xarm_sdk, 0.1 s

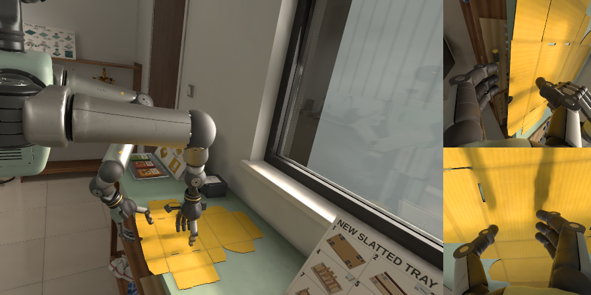R 549 -61 36, 0 0 -100, 9 100 0, 66, tips 0 -43 145, 23 40 147, 0 41 147, -23 41 147. L 405 55 16, 59 -6 -81, 81 -7 59, 65, tips 0 43 145, 23 -40 147, 0 -40 147, -23 -41 147. Base. Camera 145 -817 669, 52 80 -31, 85 -50 15
right.set_servo_cartesian([549.0, -60.8, 36.2, 179.8, 0.3, 174.8])
right.set_gripper_position(445)
right.move_thumb(0.0, -43.0, 145.0)
right.move_index(23.0, 40.4, 146.6)
right.move_middle(0.0, 40.7, 146.7)
right.move_ring(-23.0, 40.9, 146.7)
left.set_servo_cartesian([404.8, 54.7, 15.6, 143.9, 0.4, 85.0])
left.set_gripper_position(440)
left.move_thumb(0.0, 42.6, 145.2)
left.move_index(23.0, -40.4, 146.7)
left.move_middle(0.0, -40.4, 146.7)
left.move_ring(-23.0, -40.6, 146.7)
base.move(0.0, 0.0, 0.0)

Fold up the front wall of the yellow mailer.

right.set_servo_cartesian([551.8, -64.7, 32.2, 179.7, 0.3, 174.8])
right.move_thumb(0.0, -43.1, 145.0)
right.move_index(23.0, 40.8, 146.6)
right.move_middle(0.0, 40.7, 146.8)
right.move_ring(-23.0, 41.3, 146.8)
left.set_servo_cartesian([404.8, 54.6, 15.5, 143.9, 0.5, 85.0])
left.set_gripper_position(447)
left.move_thumb(0.0, 43.0, 145.2)
left.move_index(23.0, -40.4, 147.0)
left.move_middle(0.0, -40.4, 147.0)
left.move_ring(-23.0, -40.4, 147.0)
